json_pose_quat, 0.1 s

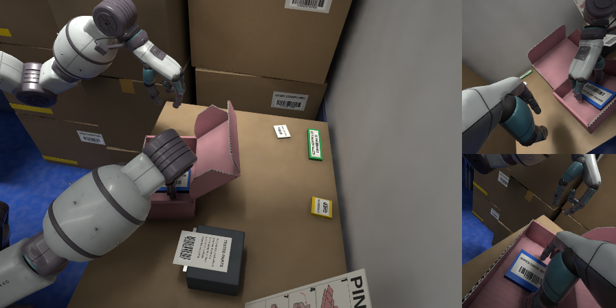R 772 -34 769, 0 2 -100, 14 99 1, 59, tips 21 3 153, 21 111 155, 8 54 92. L 772 162 884, -1 -1 -100, -94 35 0, 17, tips 22 -32 153, 23 -84 155, 8 -55 94. Base. Camera 808 -544 1415, 16 66 -74, 98 -18 5
{"right": {"position": [0.772, -0.034, 0.769], "rotation": [0.002, -0.068, -0.998, -0.007], "gripper": 0.059, "thumb": [0.021, 0.003, 0.153], "index": [0.021, 0.111, 0.155], "middle": [0.008, 0.054, 0.092]}, "left": {"position": [0.772, 0.162, 0.884], "rotation": [0.006, 0.570, -0.821, 0.002], "gripper": 0.017, "thumb": [0.022, -0.032, 0.153], "index": [0.023, -0.084, 0.155], "middle": [0.008, -0.055, 0.094]}, "base": [0.000, 0.000, 0.000]}

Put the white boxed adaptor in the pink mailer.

{"right": {"position": [0.772, -0.034, 0.806], "gripper": 0.058, "thumb": [0.021, 0.004, 0.153], "middle": [0.009, 0.054, 0.092]}, "left": {"position": [0.771, 0.162, 0.884], "middle": [0.008, -0.055, 0.093]}}
